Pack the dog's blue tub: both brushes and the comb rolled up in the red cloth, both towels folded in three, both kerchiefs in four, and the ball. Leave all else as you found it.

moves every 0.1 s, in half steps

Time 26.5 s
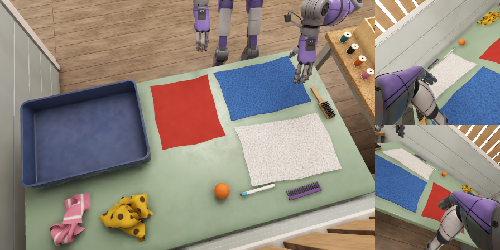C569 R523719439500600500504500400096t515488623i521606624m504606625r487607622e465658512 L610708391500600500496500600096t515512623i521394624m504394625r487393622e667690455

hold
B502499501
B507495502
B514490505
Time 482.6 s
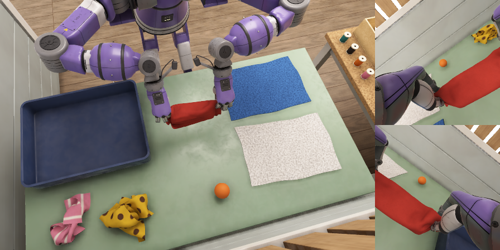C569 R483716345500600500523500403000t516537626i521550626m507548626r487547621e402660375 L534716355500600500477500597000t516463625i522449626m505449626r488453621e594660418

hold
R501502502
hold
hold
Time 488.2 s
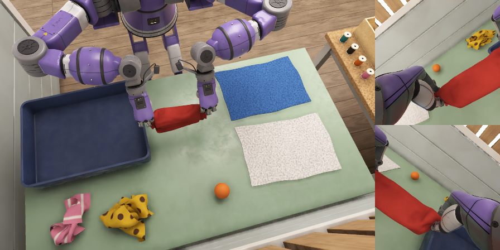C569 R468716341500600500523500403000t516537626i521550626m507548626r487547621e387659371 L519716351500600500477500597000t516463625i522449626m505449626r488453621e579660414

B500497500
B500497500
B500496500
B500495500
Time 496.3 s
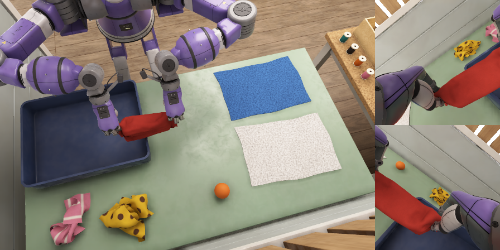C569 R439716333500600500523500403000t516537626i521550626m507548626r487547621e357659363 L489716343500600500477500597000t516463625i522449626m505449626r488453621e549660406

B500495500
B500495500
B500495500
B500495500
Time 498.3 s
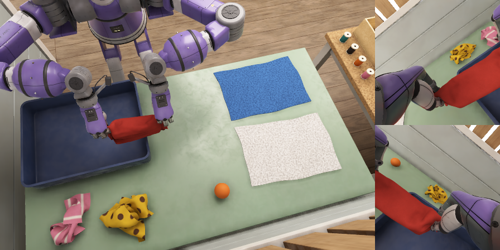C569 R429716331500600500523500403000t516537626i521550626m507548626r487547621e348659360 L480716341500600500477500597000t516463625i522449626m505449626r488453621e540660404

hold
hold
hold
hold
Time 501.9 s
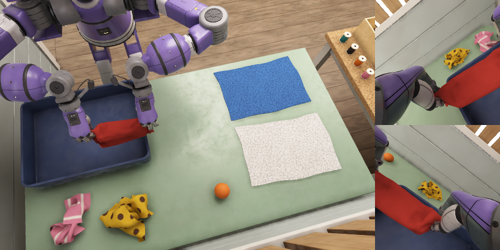C569 R416716327500600500523500403000t516537626i521550626m507548626r487547621e334659357 L466716337500600500477500597000t516463625i522449626m505449626r488453621e526660400

B500498500
hold
B500498500
hold
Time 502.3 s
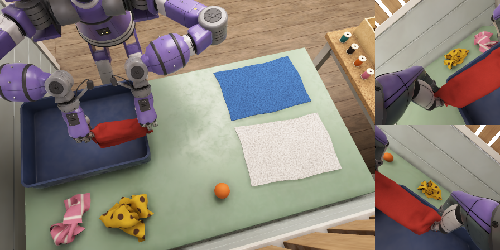C569 R415716327500600500523500403000t516537626i521550626m507548626r487547621e334659357 L466716337500600500477500597000t516463625i522449626m505449626r488453621e526660400

hold
hold
hold
B500499500
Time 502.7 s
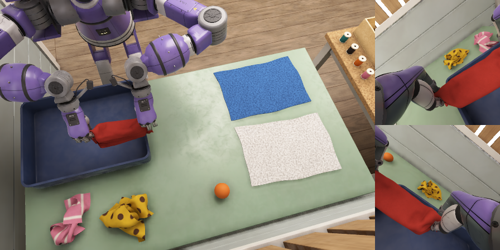C569 R415716327500600500523500403000t516537626i521550626m507548626r487547621e334659357 L466716337500600500477500597000t516463625i522449626m505449626r488453621e525660400

hold
B500498500
B500497500
B500497500
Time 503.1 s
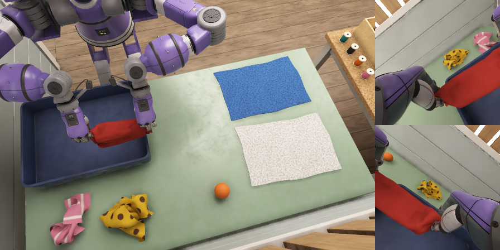C569 R414716327500600500523500403000t516537626i521550626m507548626r487547621e333659356 L465716337500600500477500597000t516464625i522449626m505449626r488453621e525660400

B500497500
B500497500
B500496500
B500496500
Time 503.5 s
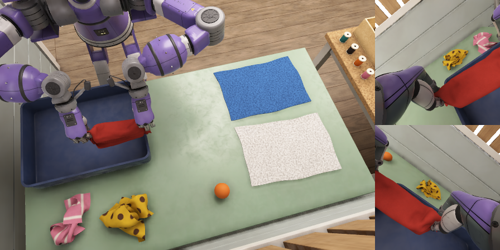C569 R413716326500600500523500403000t516537626i521550626m507548626r487547621e331659356 L463716337500600500477500597000t516463625i522449626m505449626r488453621e523660399

B500495500
B501495500
B501495500
B500495500
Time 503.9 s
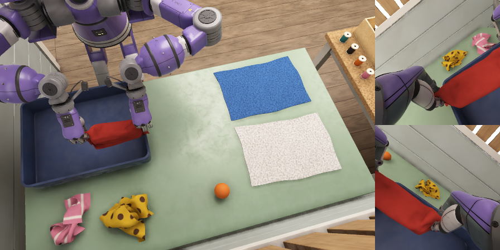C569 R411716326500600500523500403000t516537626i521550626m507548626r487547621e329659355 L461716336500600500477500597000t516463625i522449626m505449626r488453621e521660399

B500495500
B500495500
B500495500
B500495500
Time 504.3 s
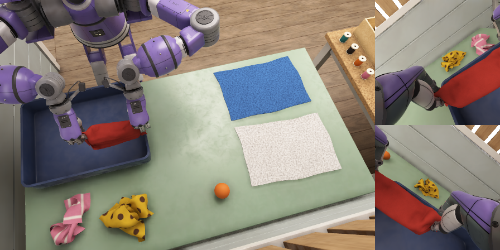C569 R409716325500600500523500403000t516537626i521550626m507548626r487547621e327659355 L459716336500600500477500597000t516463625i522449626m505449626r488453621e519660398

B500495500
B500494500
B500494500
B500495500
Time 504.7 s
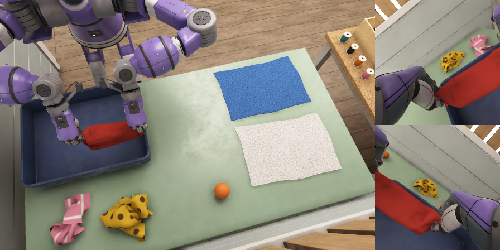C569 R406716325500600500523500403000t516537626i521550626m507548626r487547621e325659354 L457716335500600500477500597000t516464625i522449626m505449626r488453621e517660398

B500495500
B500496500
B500496500
B500496500
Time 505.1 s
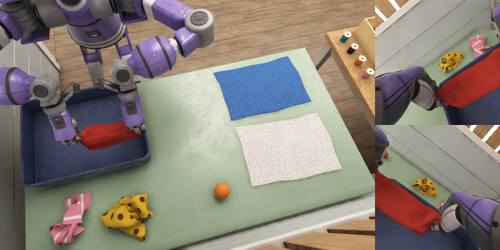C569 R404716324500600500523500403000t516537626i521550626m507548626r487547621e323659354 L455716335500600500477500597000t516463625i522449626m505449626r488453621e515660397

B500496500
B500496500
B500496500
B500497500
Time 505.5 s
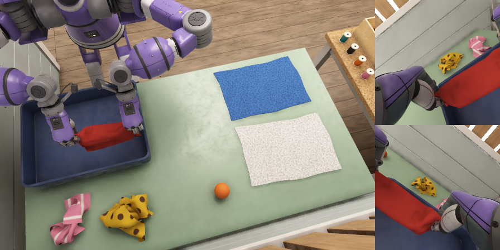C569 R403716324500600500523500403000t516537626i521550626m507548626r487547621e321659353 L453716334500600500477500597000t516463625i522449626m505449626r488453621e513660397

B500498500
B501498500
hold
B500499500
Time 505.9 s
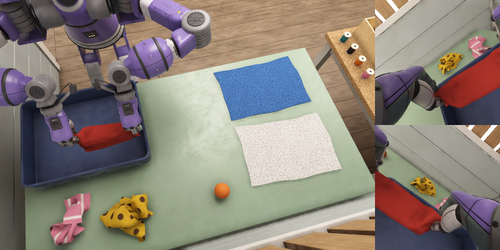C569 R402716323500600500523500403000t516537626i521550626m507548626r487547621e321659353 L452716334500600500477500597000t516463625i522449626m505449626r488453621e512660396

hold
B500499500
hold
hold
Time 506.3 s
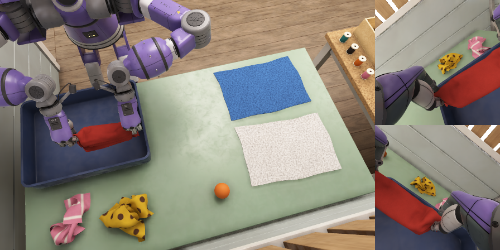C569 R402716323500600500523500403000t516537626i521550626m507548626r487547621e320659353 L452716334500600500477500597000t516463625i522449626m505449626r488453621e512660396

B500499500
B500498500
B500497500
B500497500
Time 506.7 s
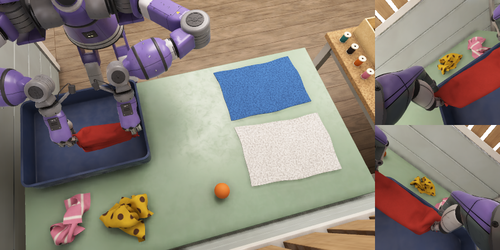C569 R401716323500600500523500403000t516537626i521550626m507548626r487547621e319659353 L451716334500600500477500597000t516463625i522449626m505449626r488453621e511660396

B500497500
B500496500
B500496500
B500495500
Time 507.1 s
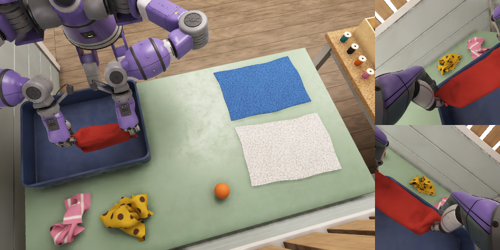C569 R399716323500600500523500403000t516537626i521550626m507548626r487547621e318659352 L450716333500600500477500597000t516463625i522449626m505449626r488453621e510660396

B500495500
B500495500
B500495500
B500495500
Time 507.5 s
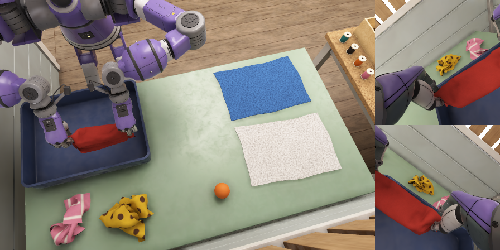C569 R397716322500600500523500403000t516537626i521550626m507548626r487547621e316659352 L448716333500600500477500597000t516464625i522449626m505449626r488453621e508660395

B500495500
B500495500
B500495500
B500495500
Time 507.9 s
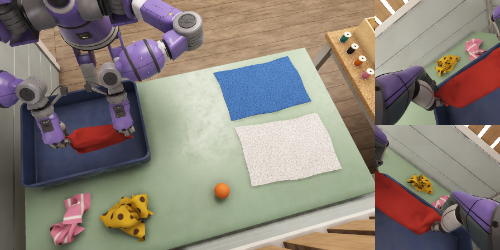C569 R395716322500600500523500403000t516537626i521550626m507548626r487547621e314659351 L446716332500600500477500597000t516464625i522449626m505449626r488453621e505660395

B500495500
B500495500
B501496500
B501496500
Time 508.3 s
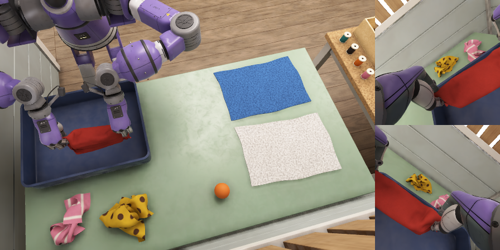C569 R393716321500600500523500403000t516537626i521550626m507548626r487547621e312659351 L443716331500600500477500597000t516464625i522449626m505449626r488453621e503660394

B500496500
B500497500
B500498500
B500498500
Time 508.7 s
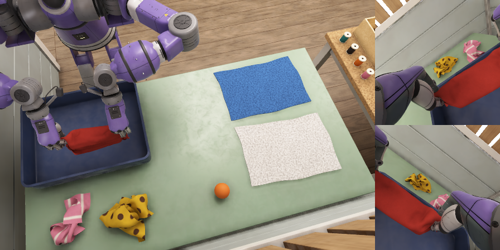C569 R392716321500600500523500403000t516537626i521550626m507548626r487547621e310659350 L442716331500600500477500597000t516463625i522449626m505449626r488453621e502660394

hold
B500499500
hold
hold
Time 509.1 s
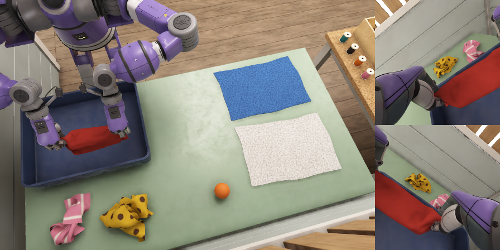C569 R391716321500600500523500403000t516537626i521550626m507548626r487547621e310659350 L442716331500600500477500597000t516463625i522449626m505449626r488453621e502660394

R497520509 L497520509
R494542516 L493542519
R492552520 L493552522
R493548519 L492550520
